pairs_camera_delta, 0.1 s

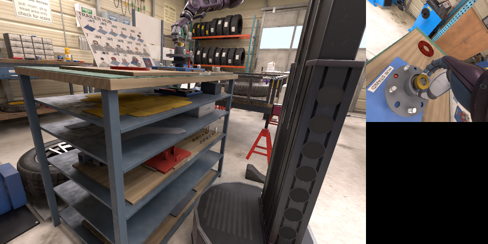R -14 -395 847, -6 95 30, -62 20 -76, 44, tips 12 10 105, 20 67 105, 5 67 106, -8 34 51, -18 33 47. Base. Camera 891, 5 -95 -30

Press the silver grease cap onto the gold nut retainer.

position x=+2 y=-8 z=-1 grip=+10 thumb thumb_x=+0 thumb_y=-7 thumb_z=+0 index index_x=+0 index_y=+8 index_z=+0 middle middle_x=+0 middle_y=+7 middle_z=+0 ring ring_x=+0 ring_y=+0 ring_z=+2 little little_x=+0 little_y=+0 little_z=+2 | base forward=+0 left=+0 turn_left=+0.0
